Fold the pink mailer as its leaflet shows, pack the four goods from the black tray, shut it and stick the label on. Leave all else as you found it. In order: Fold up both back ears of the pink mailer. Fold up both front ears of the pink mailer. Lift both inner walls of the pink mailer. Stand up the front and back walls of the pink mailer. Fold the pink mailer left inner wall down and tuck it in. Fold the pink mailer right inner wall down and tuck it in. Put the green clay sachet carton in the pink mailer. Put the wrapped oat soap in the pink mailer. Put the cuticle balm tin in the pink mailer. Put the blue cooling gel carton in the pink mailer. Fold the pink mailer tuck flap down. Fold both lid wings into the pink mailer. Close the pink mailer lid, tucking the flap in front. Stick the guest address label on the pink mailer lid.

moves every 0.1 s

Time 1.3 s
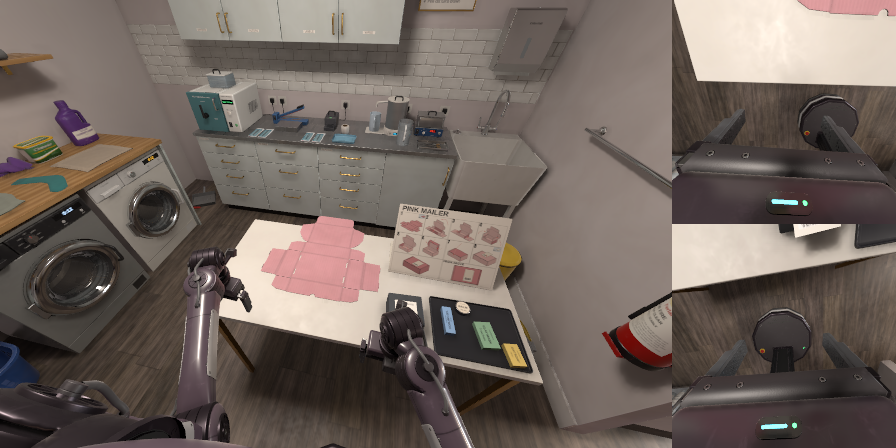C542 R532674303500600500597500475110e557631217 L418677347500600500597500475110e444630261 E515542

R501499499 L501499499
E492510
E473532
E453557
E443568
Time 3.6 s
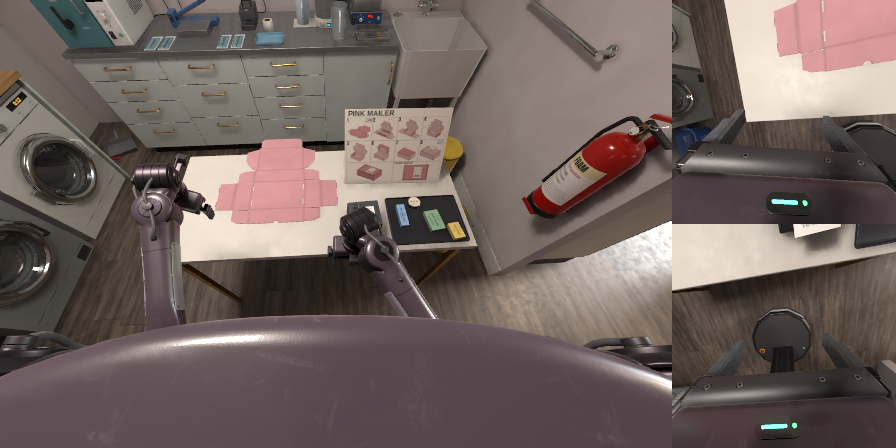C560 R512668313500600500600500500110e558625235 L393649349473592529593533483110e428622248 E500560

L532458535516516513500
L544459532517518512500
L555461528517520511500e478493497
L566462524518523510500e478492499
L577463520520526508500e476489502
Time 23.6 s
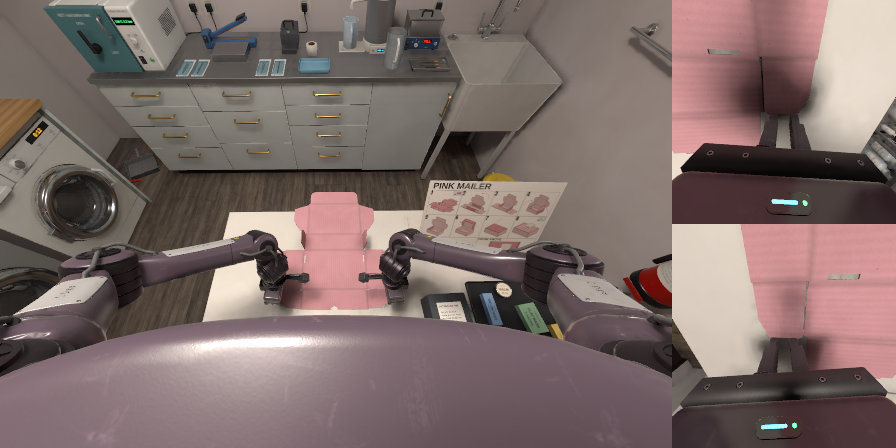C560 R547708297513598488493513599016e595599279 L451708296487598488496487401016e403598277 E500560

R490491498513499503500 L511491498513501497500
R488488499509502504500 L512488499509497497500
R486485499504506505500 L514485499503494496500
R483484499501505507500 L517483500501496493500
R480484499500501509500 L520483500500499490500e492492500
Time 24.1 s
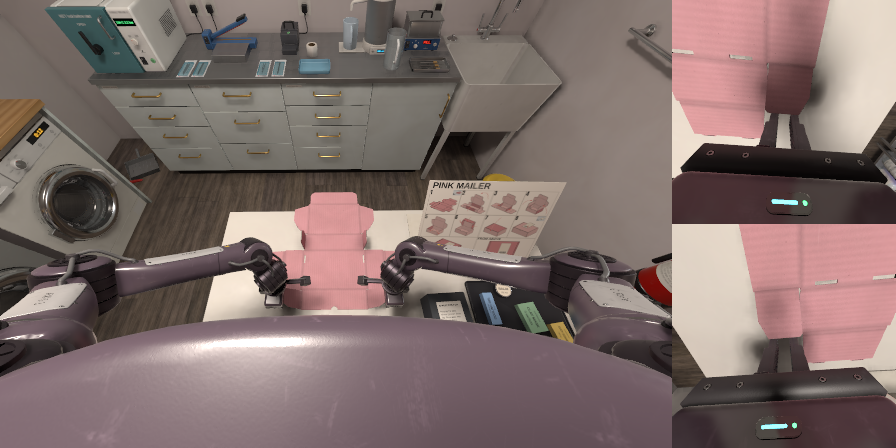C560 R543701298509600501499500600016e601596276 L454701296491600500501500400016e397596274 E500560

R475484499500500512500 L525485500500500488500
R475486499499500513500 L526487500500500487500
R473490499500500514500 L528490500500500486500
R470495499500500515500 L530495499501500486500
R468502499500500515500 L532502499501500485500
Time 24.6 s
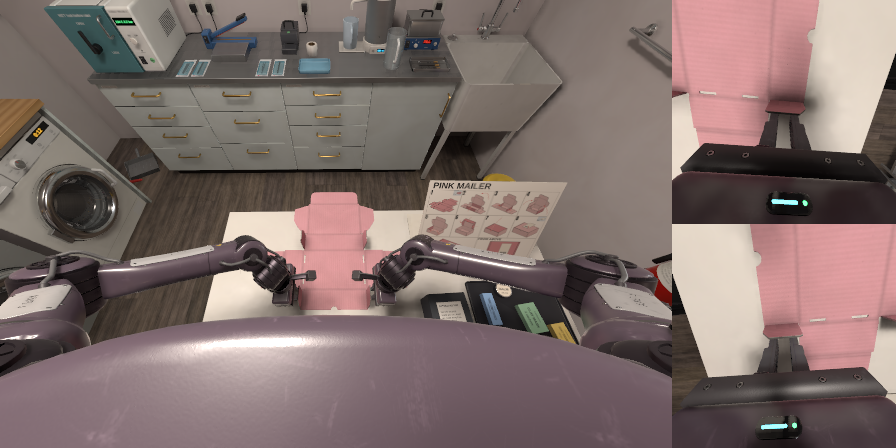C560 R528695297484599500499500600016e604595273 L469696296515599500501500400016e394594272 E500560

R468510499500500514500 L533509499500500485500
R470517498500500510500e487511502 L529517500500500490500
R476521499500500505500 L524522500500500495500
R483521499 L516522500
R490519498 L510518499
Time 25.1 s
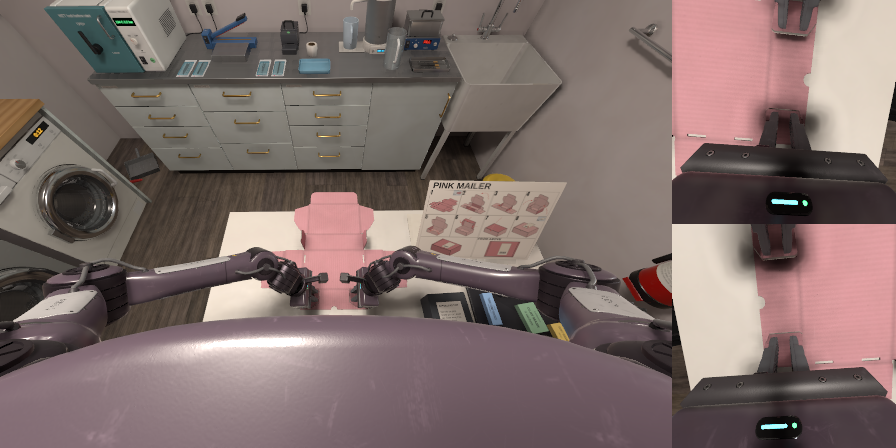C560 R514705297469595499499501600016e597601274 L483705297531595500501500400016e401601271 E500560

R496513499 L505513498
R499506499 L502506498
R502495499 L497496498
R506486499 L494487498
R514477500 L486477500e483485501
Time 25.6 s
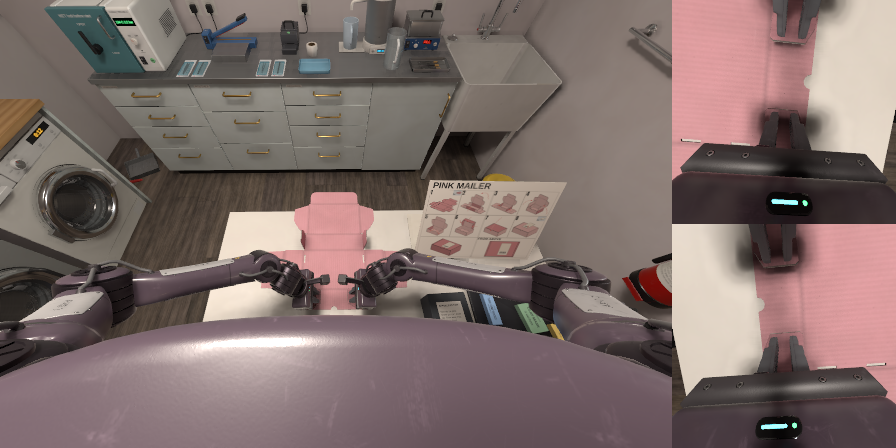C560 R514705297469595499499500600016e597602273 L484705296531595500501500400016e401601271 E500560

R521474500500500499500 L479473500500500501500
R528478500500500493500 L472478499500500507500
R531482499500500487500 L469483498500500513500
R526482499500500487500 L474482499500500514500
R520481501500499489500 L480480501500500511500
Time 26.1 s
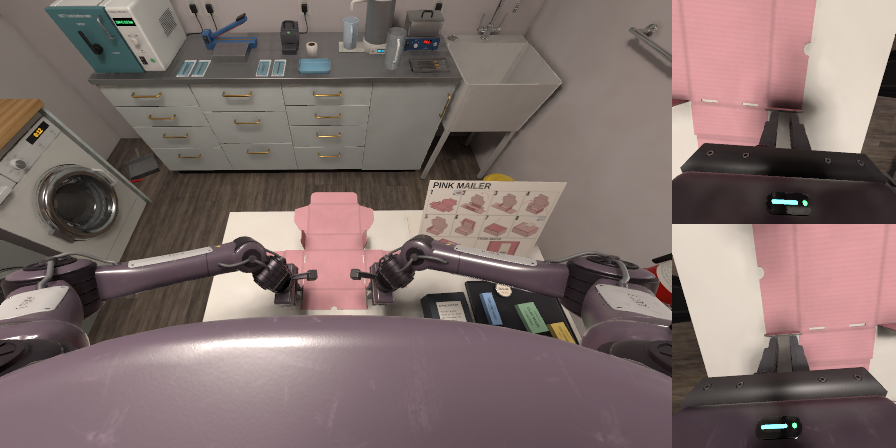C560 R528693297483599500499500600016e605595274 L470693297516599500501500400016e394593272 E500560

R525486508500499491500 L475486508500500509500
R533493517500499492500 L467494516500501508500
R537501523500499493500 L463501521500501507500
R538507525500498494500e503490506 L461506525500502506500
R539511526500498494500 L460511526499502506500
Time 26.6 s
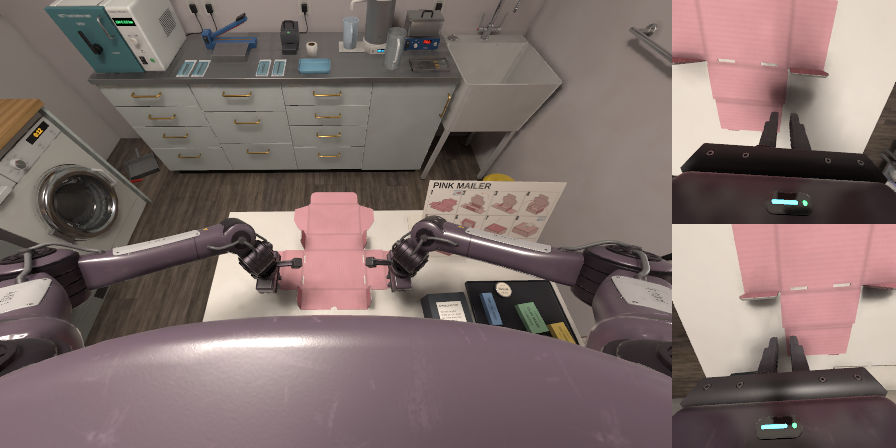C560 R543691305497600500497500600016e607589276 L454691304503600500500500400016e391589274 E500560

R538513527500498494500 L461513526500502506500
R537514526500497494500 L463514525500503506500
R535515525501497494500 L465514524500503506500
R529517521501498495500 L472517520501502505500
R521520514500499497500 L478520514501501503500
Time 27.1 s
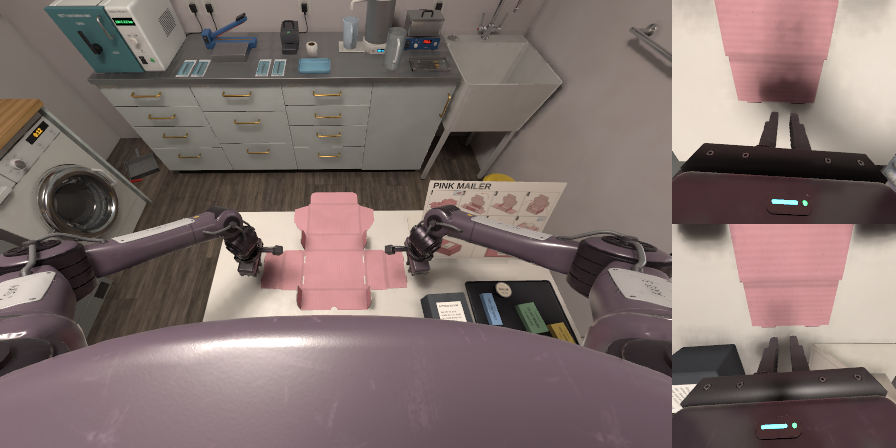C560 R565700321509600500492501600016e605589279 L432700319491600500495499400016e393588276 E500560

R512521506 L488521506500501502500
R505519501501500499500 L495519501e511507507
R501514499 L499514499
R500510499 L500509499
R499508499 L500508498
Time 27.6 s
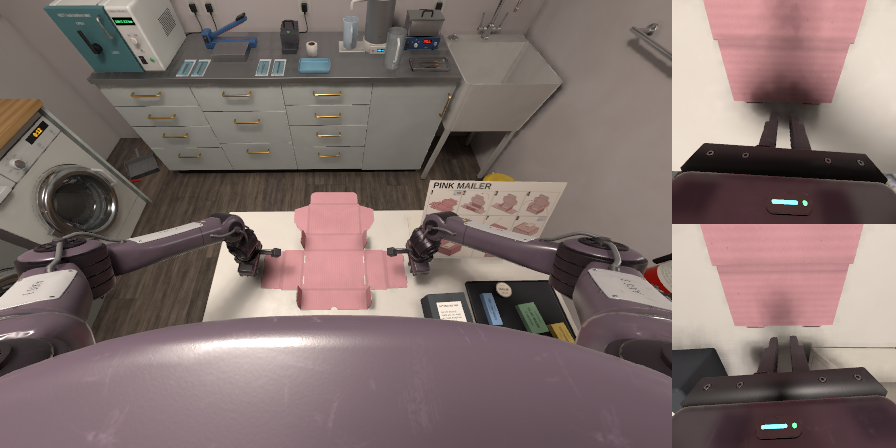C560 R568709323510599500492501600016e601592280 L428709321489599500494499400016e397591278 E500560

R500506499 L500506499
R500503499 L500503499
hold
hold
R492500499 L507500500
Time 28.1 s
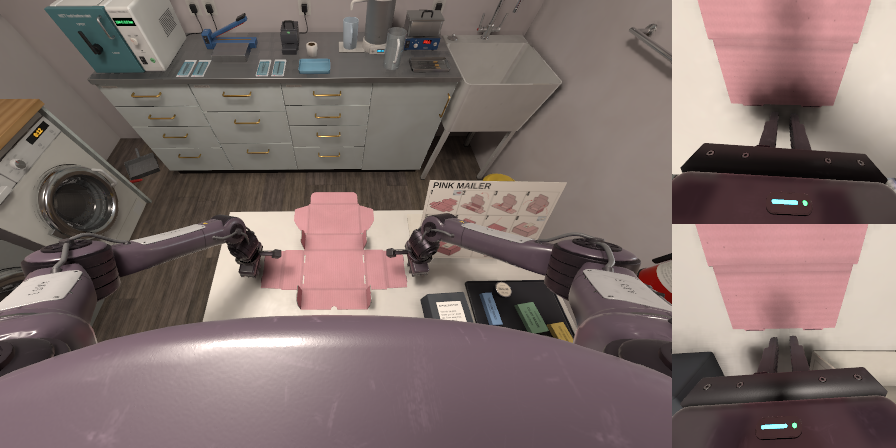C560 R568711324510599501492500600016e600593280 L428711322489599500494500400016e398592279 E500560

R485500498 L514500501
R484500498 L515500500
R490500499 L511500499501501499500
R493499500506499501500 L508499499506501499500
R493498500511498501500 L508498499511502498500
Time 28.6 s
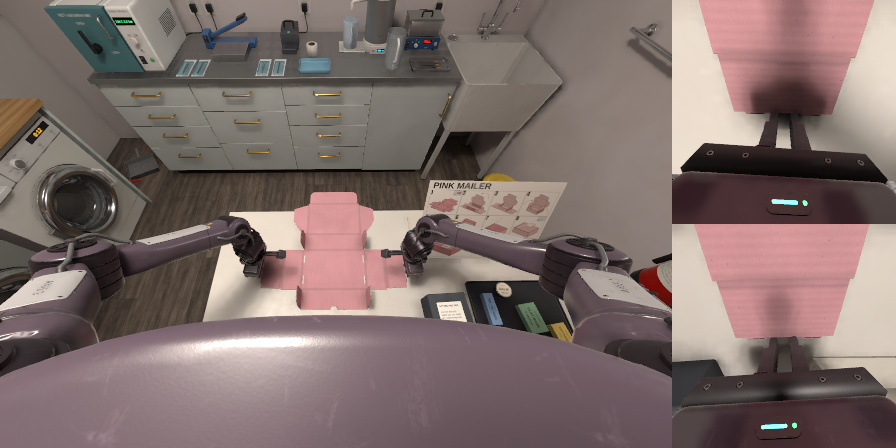C560 R565711323512599504492497600016e600594280 L431711322487599504494503400016e398593278 E500560

R493497499513498502500e514494490 L508497499513502498500
R493497499513499502500 L508497499513501498500
R493496498509506503500 L508496499509494497500
R492496497504512505500 L508496498504488495500
R492495499496509504500 L509495499496491496500
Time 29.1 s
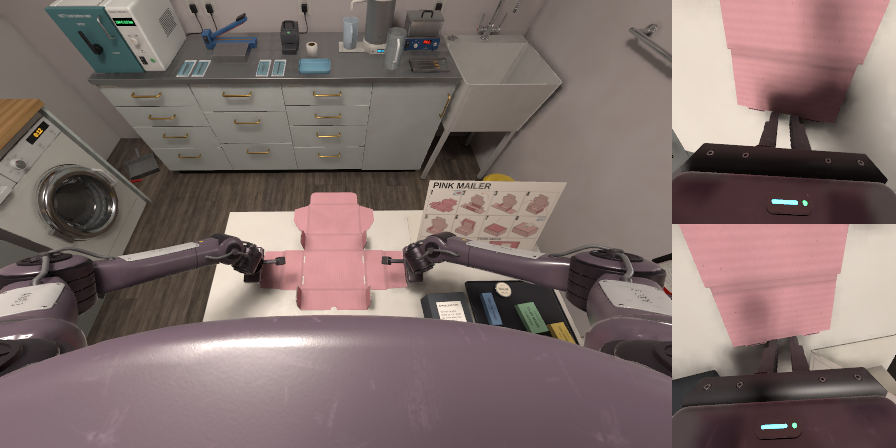C560 R565709323512597520501479598016e606593275 L431709322487597520503521402016e392592272 E500560

R491493500490504503500 L510493499490496497500
R491492501487502503500 L510492501487498497500
R490491500487501503500 L511491501487499497500
R489486499492497503500 L512486500492503497500
R487480499497494504500 L514480499497506496500
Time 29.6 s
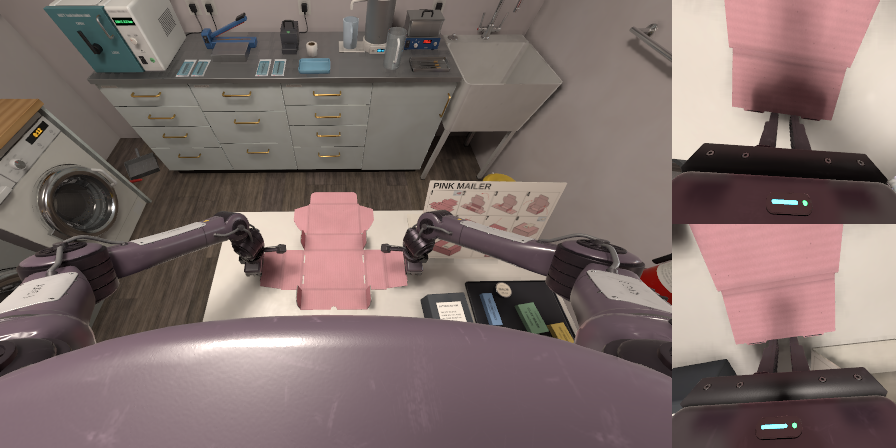C560 R564705322511599501503499600016e601593279 L433705321488599501505501400016e397592277 E500560

R484475499499495504500 L516475499499505495500
R482473499500498504500 L518473499
R480473499500500504500 L521472499500500496500e498492506
R478473499500500505500 L523473499500500495500
R474475499500500507500 L526476500500500493500
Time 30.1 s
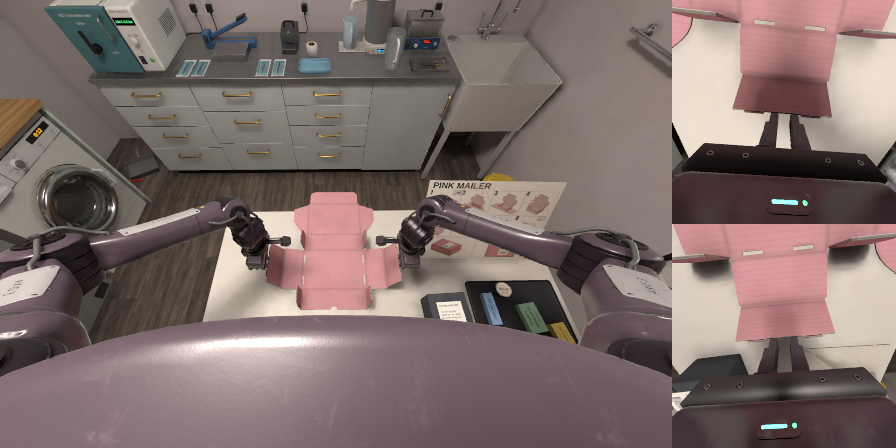C560 R554691323505600501499499600016e604589280 L442691322495600500501500400016e394587279 E500560

R471478499499500509500 L529478500500500491500
R469482499499500510500e498497505 L532482499500500490500
R467486499500500511500e497499504 L533486499500500489500
R465491499500500511500e495503503 L536491499500500489500
R464495498500500511500 L537494499500500489500
